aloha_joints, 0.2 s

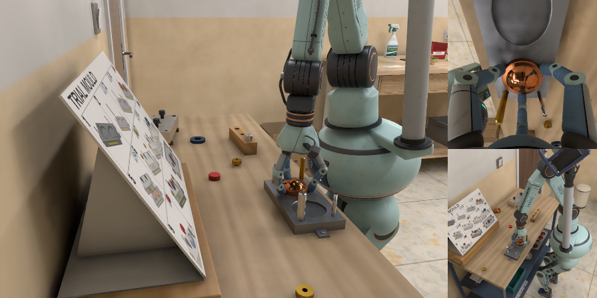R joints -45 19 132 -16 24 90, 233 251 36, 1 0 -100, 86 -51 1, 64, tips 0 -40 146, 35 20 146, -35 20 146. Torso joints 270. Base. Camera 554 994 428, -19 -91 -36, -98 20 0
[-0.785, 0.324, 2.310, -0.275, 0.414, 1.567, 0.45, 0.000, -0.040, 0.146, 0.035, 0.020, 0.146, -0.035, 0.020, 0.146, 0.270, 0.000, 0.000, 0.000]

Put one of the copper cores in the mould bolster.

[-0.784, 0.326, 2.310, -0.272, 0.412, 1.564, 0.46, 0.000, -0.042, 0.146, 0.037, 0.021, 0.146, -0.037, 0.021, 0.146, 0.270, 0.000, 0.000, 0.000]
